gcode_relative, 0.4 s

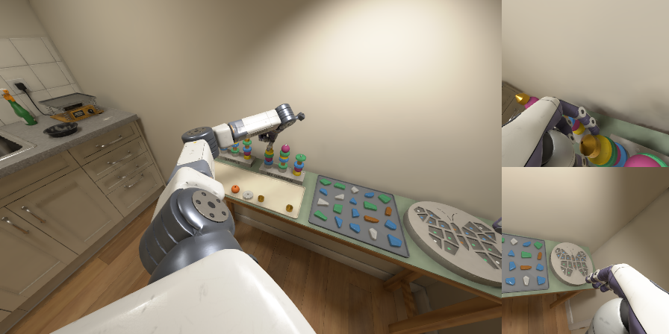R 477 31 424, 0 0 -100, 100 0 0, 96, tips 15 -12 123, 21 106 124, 4 106 125, -13 107 122, -28 104 102. L 494 657 160, 0 0 -100, -2 -100 0, 7, tips -3 -31 124, 32 -61 125, 6 -45 70, -10 -42 62, -22 -40 57. Base. Head 63 40. Camera 89 76 610, 35 68 -64, 89 -46 0

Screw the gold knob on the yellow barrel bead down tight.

T2 G91 G1 X0.0 Y0.0 Z0.0 A0.0 B0.0 C0.0 S19.8
T2 M100 (thumb) 17.6 5.4 -0.3
T2 M100 (index) -16.7 -5.7 -0.5
